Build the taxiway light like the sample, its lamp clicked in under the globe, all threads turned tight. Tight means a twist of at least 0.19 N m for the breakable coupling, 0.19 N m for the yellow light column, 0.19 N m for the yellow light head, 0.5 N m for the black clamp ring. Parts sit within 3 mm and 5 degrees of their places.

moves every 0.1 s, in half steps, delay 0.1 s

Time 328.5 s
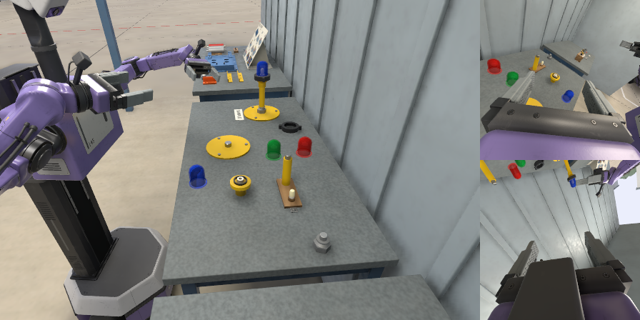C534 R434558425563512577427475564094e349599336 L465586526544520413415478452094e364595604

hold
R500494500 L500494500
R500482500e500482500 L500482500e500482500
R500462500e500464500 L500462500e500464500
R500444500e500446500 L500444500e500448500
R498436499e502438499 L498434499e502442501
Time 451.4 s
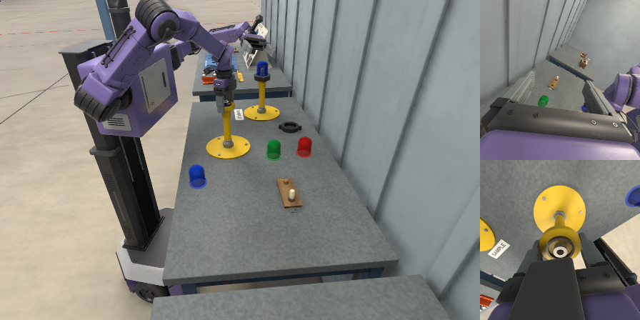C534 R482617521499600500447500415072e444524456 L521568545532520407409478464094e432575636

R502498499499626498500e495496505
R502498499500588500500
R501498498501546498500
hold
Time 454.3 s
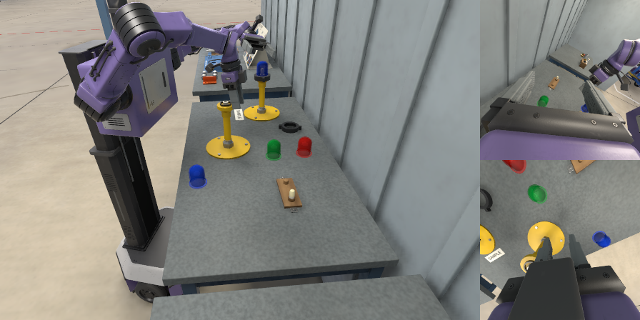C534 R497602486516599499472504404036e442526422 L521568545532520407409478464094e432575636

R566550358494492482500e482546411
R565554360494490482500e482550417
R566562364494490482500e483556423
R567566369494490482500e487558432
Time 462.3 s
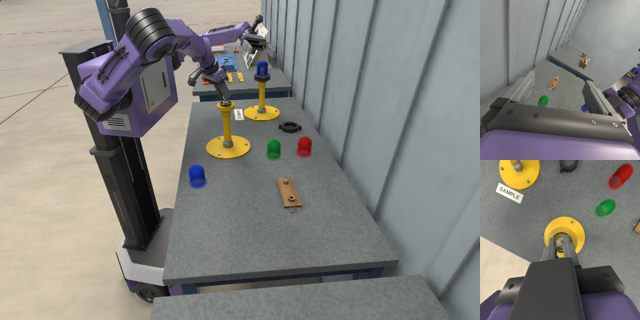C534 R483604522534589530565501424017e447529427 L521568545532520407409478464094e432575636

R500514500
R500512500
R500508500
hold
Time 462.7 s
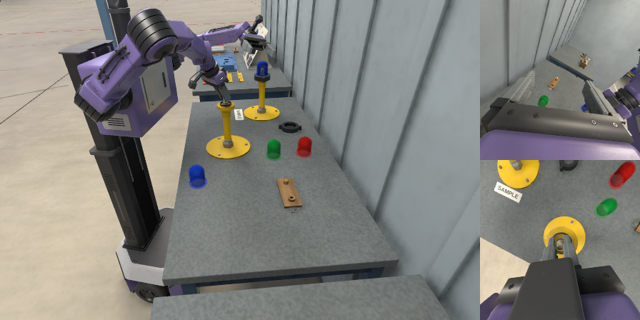C534 R483607522534589530565501424017e447529428 L521568545532520407409478464094e432575636

hold
R500504500
R500508500
R500512500e506508502
R502518501e508510502
R502522501e509510504
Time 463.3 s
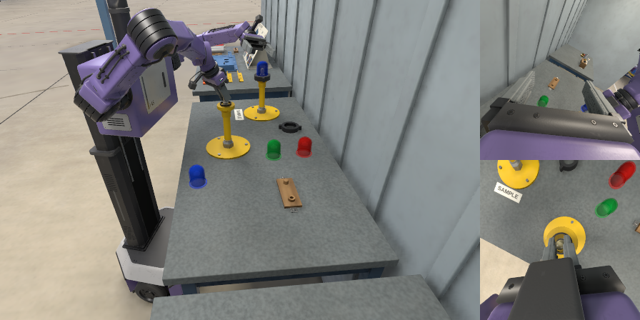C534 R483607522535589530565501424017e447529428 L520568545532520407409478464094e432575636

R502524501e509508506
hold
hold
hold
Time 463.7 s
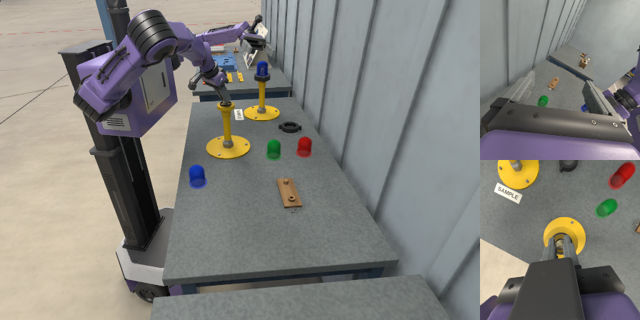C534 R483607522535588530565500424017e448530428 L520568544532520407409478464094e432575636

R502516501
R500510500
R500502500
R500498500
R498496499
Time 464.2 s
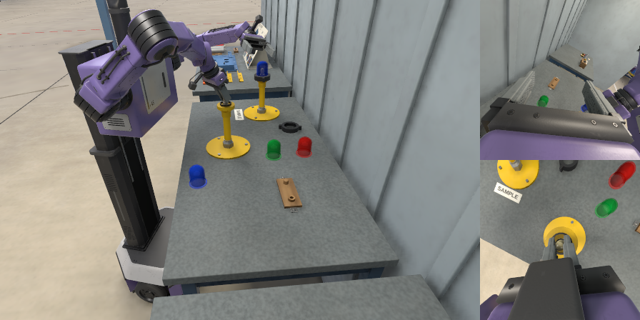C534 R483607522535589530565501424017e448530428 L521568545532520407409478464094e432575636

hold
hold
hold
R498500499
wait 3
R500500500
hold
hold
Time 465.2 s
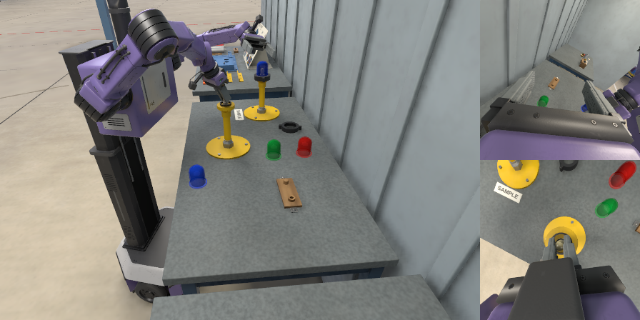C534 R483607522534589530565501424017e448529428 L521568545532520407409478464094e432575636

hold
R498500499500500500519
hold
hold
hold
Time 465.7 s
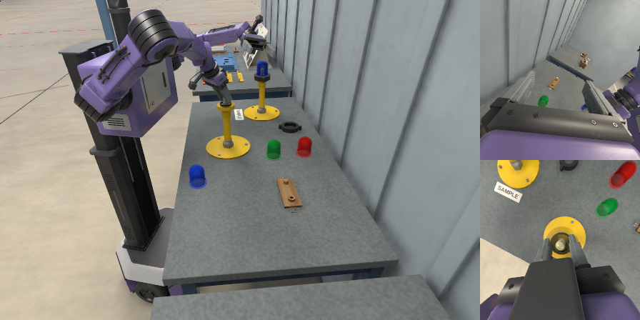C534 R483607522534589530565501424036e448530428 L521568545532520407409478464094e432575636

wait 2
R499490498
R495480495
R488462489
R482446483 L499500498501500498490
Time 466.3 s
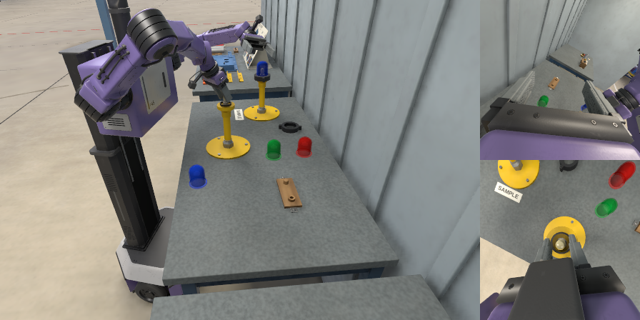C534 R482606522534589530565501424036e447529427 L521568545532520407409478464094e432575636

R476424473500504500500e463476466 L492504490506502493500
R477408461498510501500e453472457 L485512478512504485500
R493404430497520503500e445476442 L477522453523510467500
R515412396497530505500e438484428 L470532426533516451500
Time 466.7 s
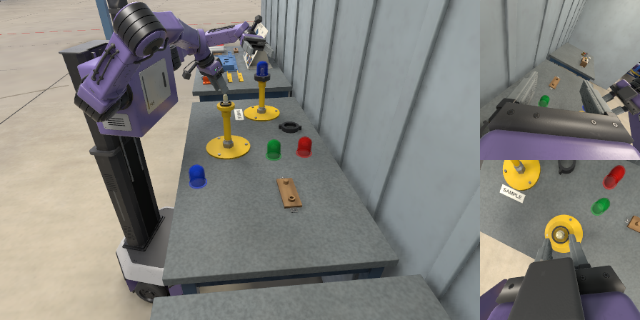C534 R479594518535589529563501423036e441525422 L520569543531522408408482465084e432575636

R538432369498536506500e441498418 L467540396546522435500
R554452355498540506500e446510420 L468546376555528425500
R566472350497540505500e455518428 L467546363558536420500
R570484349497540505500e459524436 L468546361559540418500
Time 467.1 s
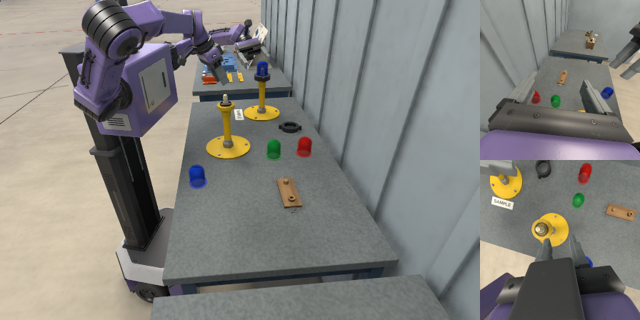C534 R483581498537590522548501412036e431524409 L514575528530533411405523476084e439574635

R572494349497540503500e465526443 L461546364558546420500
R572500349498542501500e470528449 L454548366558548422500
R572506349498540499500e475528454 L440550373557554424500
R569510355498540499500e479528461 L430552379557556426500
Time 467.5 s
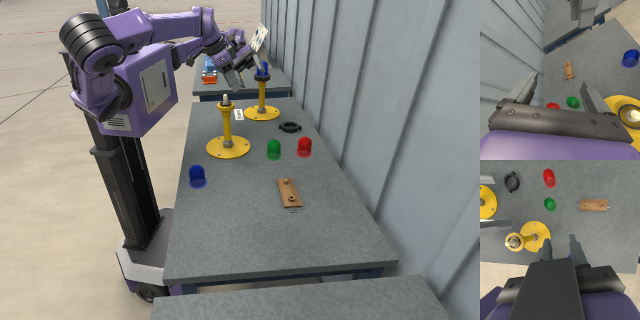C534 R495579472539591512526501403036e424528398 L508583504527549417427567516084e459570625

R560510371498534499500e485524469 L417556391554562427500
R548510395498530499500e489520479 L405560405553564431500
R535508422496520499500 L393564420553568433500
R521506450498514499500 L385570433552572437500
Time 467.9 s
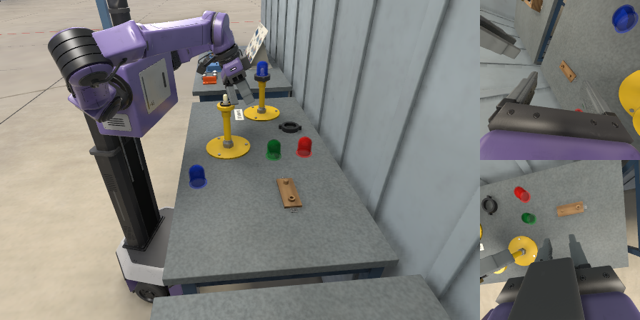C534 R506580449541591503505501400036e421533392 L494593484524564427475577559084e476564608

R511500472499508498500 L380574446551576439500
L379582456550578443500e542468377
L382590463549582447500e536480371
L390598469548584452500e527490366
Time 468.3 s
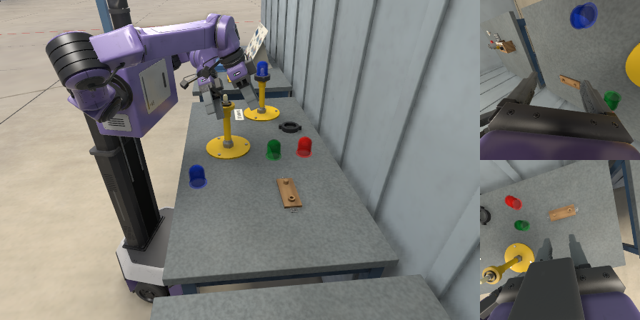C534 R509581443541591500499500400036e420534391 L473606474521576439532554578084e485557588

L405610469547586456500e519504364
L421618469544586460500e512520369
L448616468538580466500e506532388
L473600470531568475500e502536414
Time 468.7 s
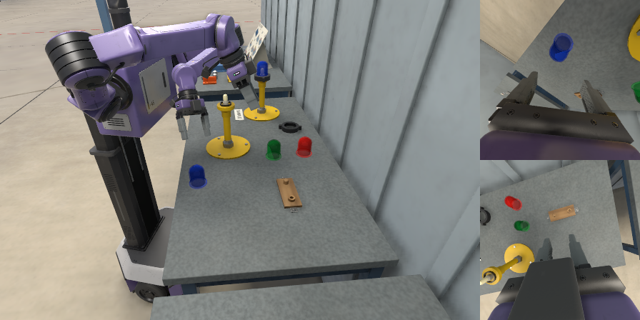C534 R509581443542591499498500400036e420534391 L456624468516587453579517558084e489557564

L491570479519542484500e500534444
L499540487508520492500
R499500502 L502518494
hold
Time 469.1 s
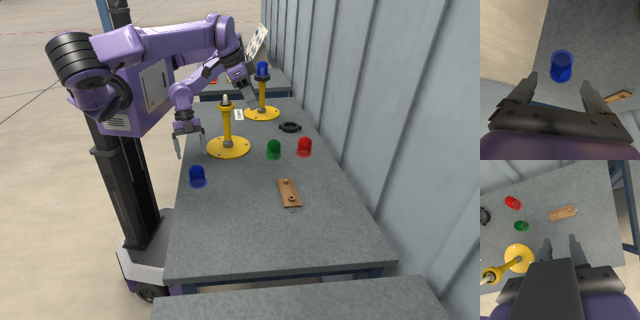C534 R509581442542591499498500400036e420534391 L453639464513591461595500532084e489563552

hold
hold
L503506497
L506516491
L510542478
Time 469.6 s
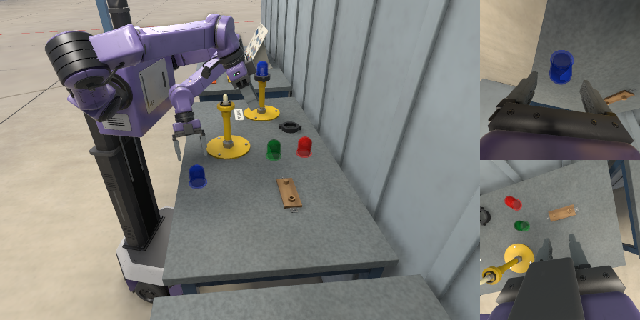C534 R509581443542591499498500400036e420534391 L453640463513591461595500532084e489564551

L512564468
L514582462e497560464
L513582464e496564466
L509564473
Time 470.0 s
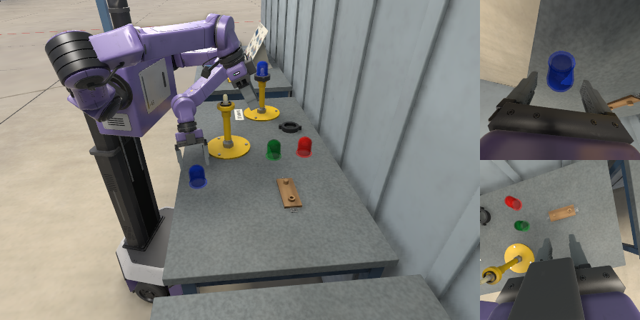C534 R509581443542591499498500400036e420534391 L455649458513591461595500532084e489570547

L505540483
hold
hold
hold
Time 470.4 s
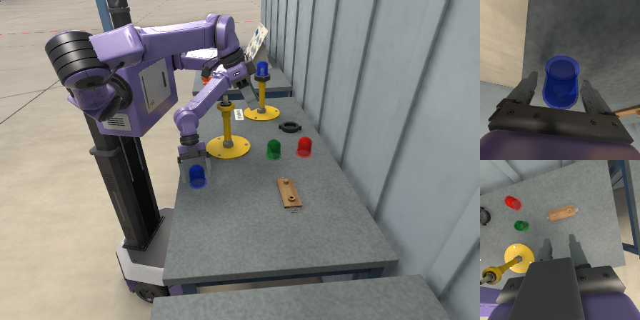C534 R509581443542591499498500400036e420534391 L456658455513591461595500532084e488576543

L502500501499500502467
hold
hold
hold
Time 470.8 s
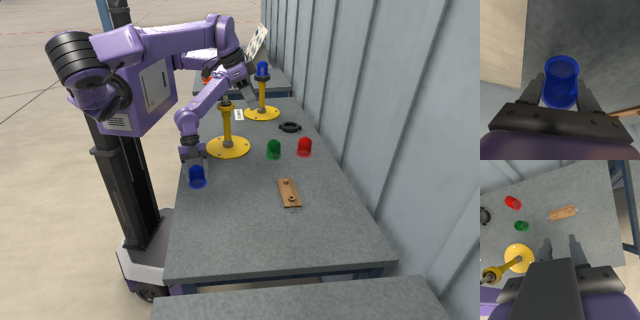C534 R509581443542591499498500400036e420534391 L456658455513591460595501532060e488577544

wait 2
L498492499
L500482500
L500456500
L501430502501502498500e501456511
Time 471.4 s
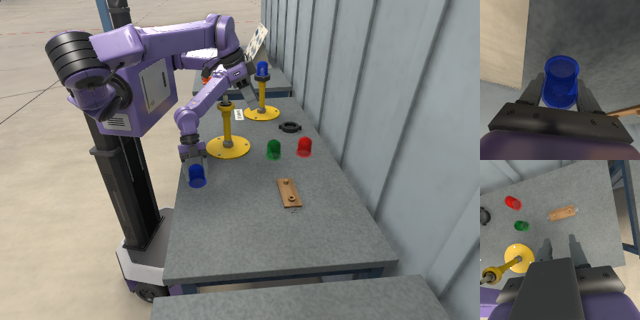C534 R509581443542591499498500400036e420534391 L456656455513591460595501532060e489576544

L503400511500504500500e503440528
L507380520500506500500e503430544
L512370532500506500500e503428561
L516372543502508501500e498430570
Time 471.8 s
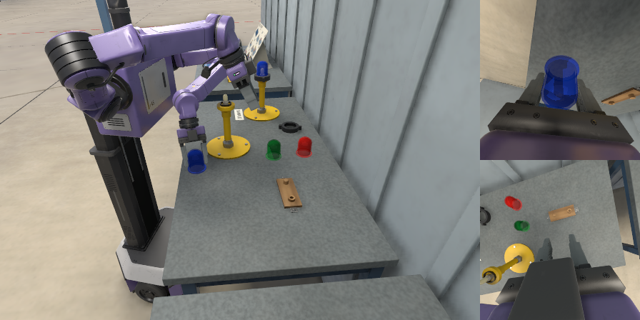C534 R509581442542591499498500400036e420534391 L457639457512591460596500530060e489567548

L521376555e496436586
L525382564502506501500e492444595
L528388574500506500500e487456606
L533394581500508500500e481466613
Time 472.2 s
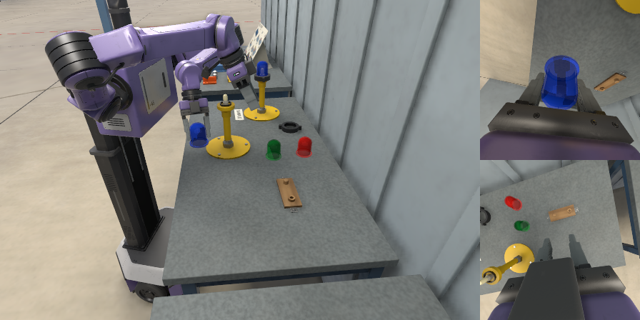C534 R509581443542591500498500400036e420534391 L461618466511591460597500526060e489555562

L535400588e476478618
L539406595502506501500
L540416601502506501500
L543424606502508501500e454508622
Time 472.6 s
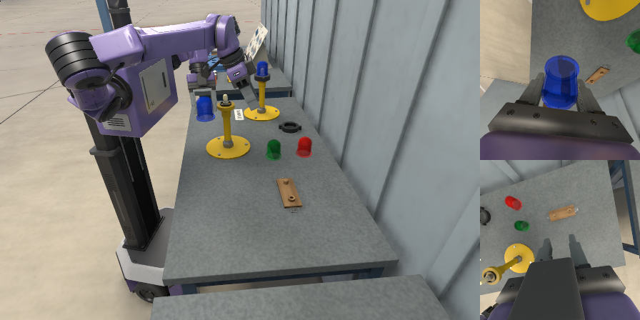C534 R509581443542591500498500400036e420534391 L467600481509591459598500522060e485551582

L544432611e448520619
L546442615502506501500
L549456620501506502500
L549476620501506502500
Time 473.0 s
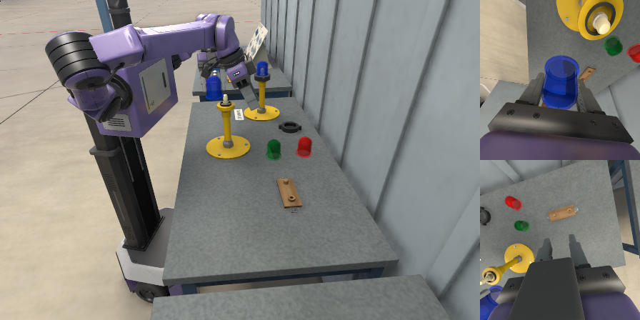C534 R509581443542591500499500400036e420534391 L475589500507591459598500518060e476553603

L541514604500506500500
L531552580500506500500
L519570546
L509568521
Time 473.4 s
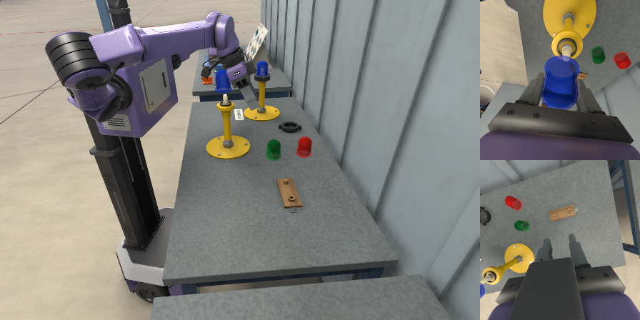C534 R508581443542591499499500400036e420534391 L482592517505591458599501514060e465561619

L503550505e496524507
L500534500
L500516500
hold
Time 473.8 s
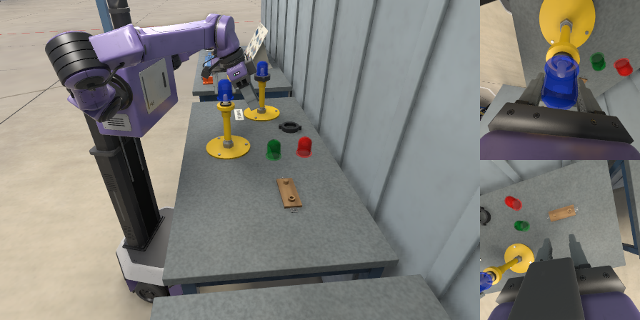C534 R509581443542591499498500400036e420534391 L482600519505591459599501514060e462566622

hold
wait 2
L500504500
L500508500
L498514499
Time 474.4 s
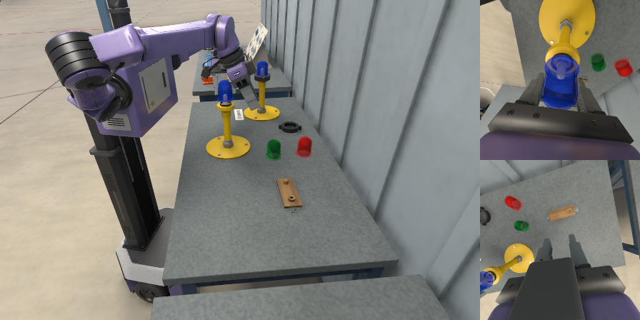C534 R509581443542591499498500400036e420534391 L482601519505591459599501514060e462566622

L498514499
L498514499
L500514500
L500514500
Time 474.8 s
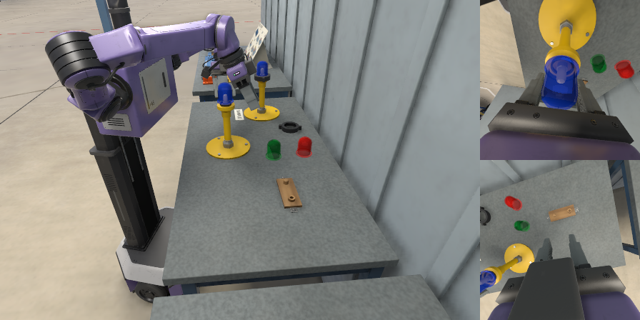C534 R509581443542591499498500400036e420534391 L482604519505591459599501514060e462567622

L500514500
L500512500
L500510500
hold
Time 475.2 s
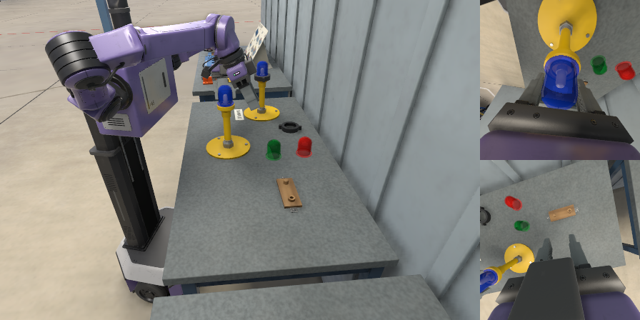C534 R509581443542591499498500400036e420534391 L482606519505591458599501514060e462568623

hold
hold
L500502500500500500524
hold
hold
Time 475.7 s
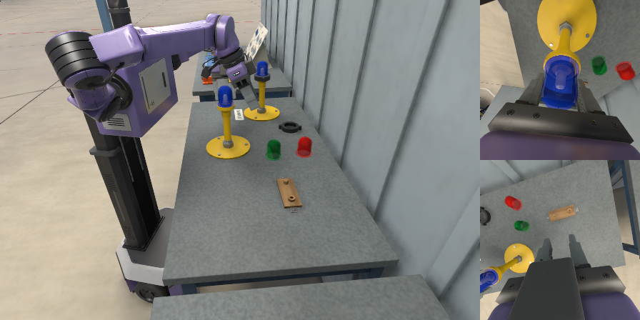C534 R509581443542591499498500400036e420534391 L482606519505591459599501514068e462568623

hold
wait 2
L499490504
L497478510
L497454518
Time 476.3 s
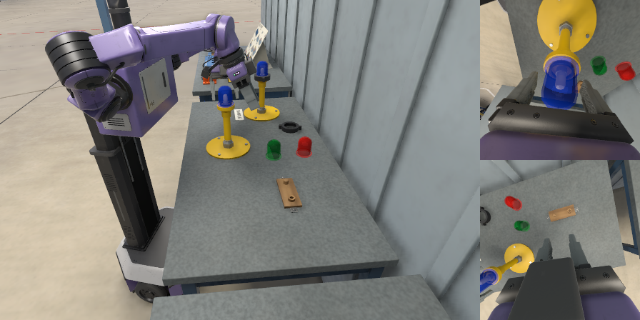C534 R509581443542591499498500400036e420534391 L482606519505591458599501514084e462568623

L497434526
L495414534
L500406541501496502500
L526414552506486508500
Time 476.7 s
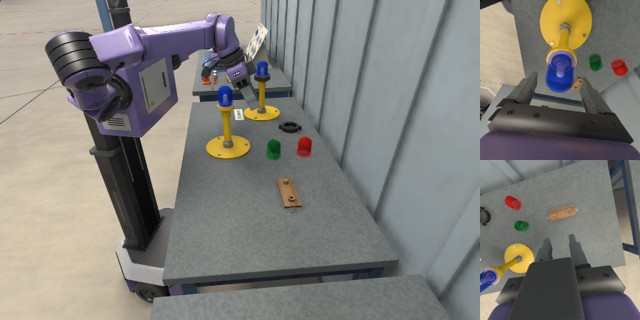C534 R509581443542591499498500400036e420534391 L482594524505591458599501514084e459565625

L559430561509474513510e501488496
L591464563512466518500
L612494562512460518500
L621522558514458518500
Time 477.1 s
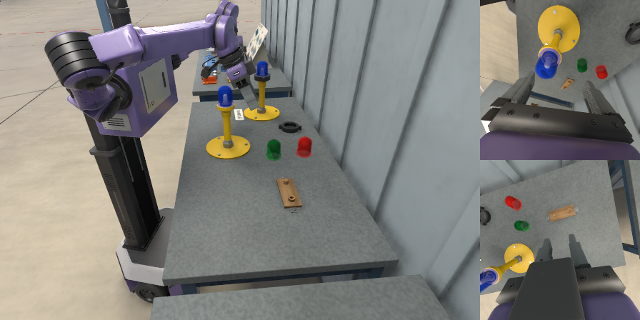C534 R508581443542591499498500400036e420534391 L492583534504593464596507529094e457563625

L624536555514458516500
L623548553515458514500
L621554550513458512500
L620562548513458512500e539508471
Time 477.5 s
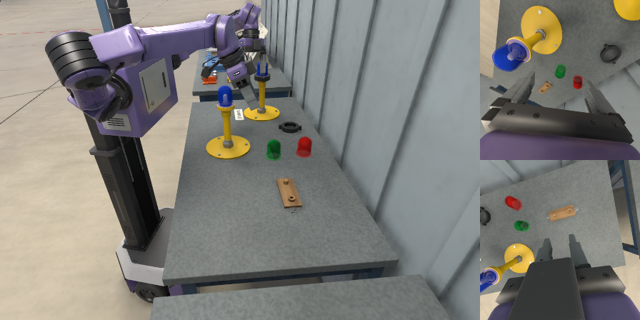C534 R508581443542591499498500400036e420534391 L513589543503596472585513552094e462562622

L616568547514458510500e542514467
L613578544514458510500
L609584543514456508500
L601590539514456508500
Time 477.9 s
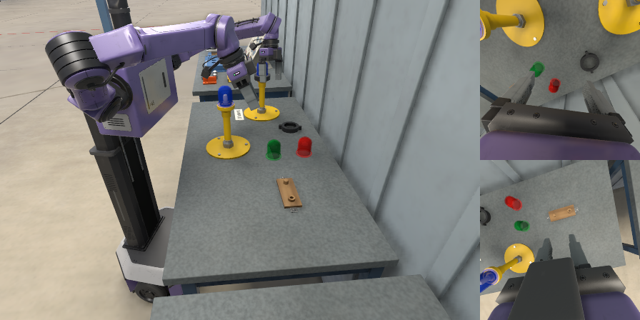C534 R509581443542591499498500400036e420534391 L533601551502598480568514572094e469564616

L596596537515456506500
L587606533515456506500
L579614531515456506500e542534449
L563624527515456504500e540538450
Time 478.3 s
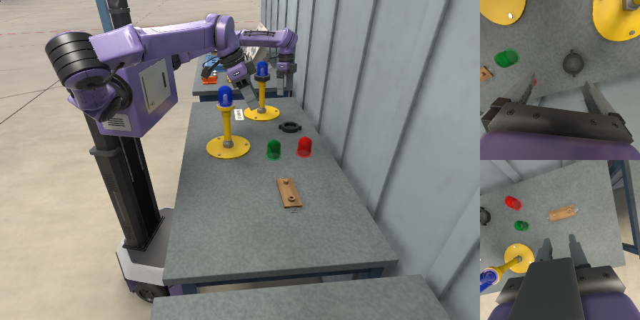C534 R509581443542591499498500400036e420534391 L549617557500599489547510588094e476566608

L550628521516458502500e535544453
L533624517514462502500e524540463
L520610509512466501500e521536468
L509580506508478500500e512530478
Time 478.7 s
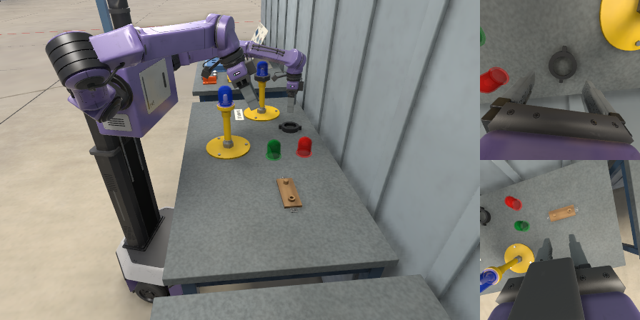C534 R509581443542591499498500400036e420534391 L557638560499600497524503597094e483573600

L503550503
L499522502
hold
hold
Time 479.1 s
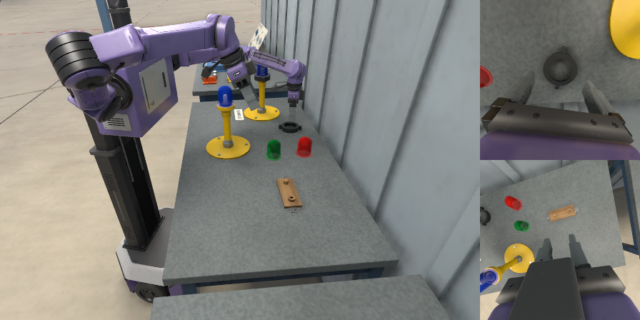C534 R509581443542591499498500400036e420534391 L558646561499600500517500599094e484577597

hold
hold
L500516500
L500534500
L498564499
